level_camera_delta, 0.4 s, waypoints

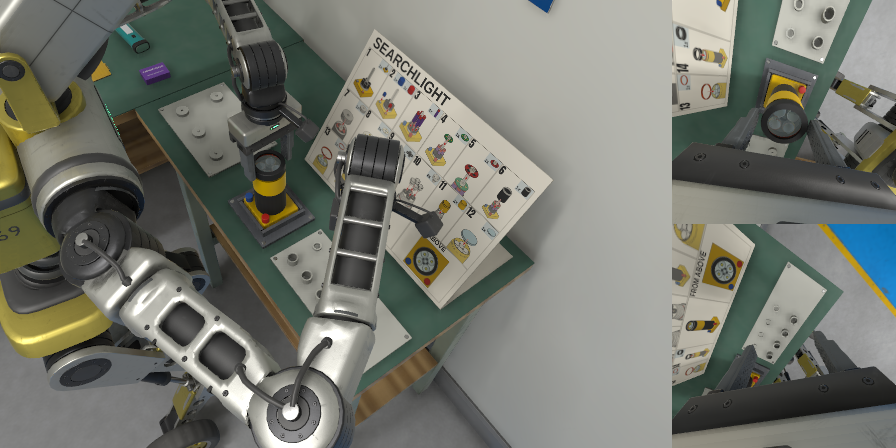R 73 677 405, 0 100 0, -15 0 -99, 80. L -75 713 609, 0 100 0, -76 0 -65, 67. Base. Camera 860, 5 83 56, 100 -6 0

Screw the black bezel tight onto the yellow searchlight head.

R500500500 L500501500500416500500 B500500500
